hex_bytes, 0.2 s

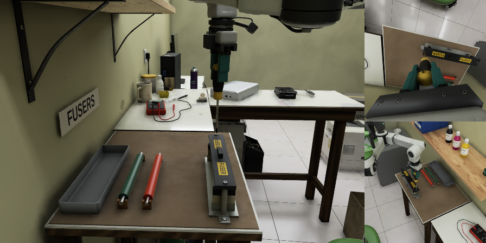R 105 140 855, 0 100 0, 35 0 -94, 31. Base. Camera 398, 0 31 95, 100 0 0

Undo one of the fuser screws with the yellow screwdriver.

7FF7F88047EC80BD8AC52800800800
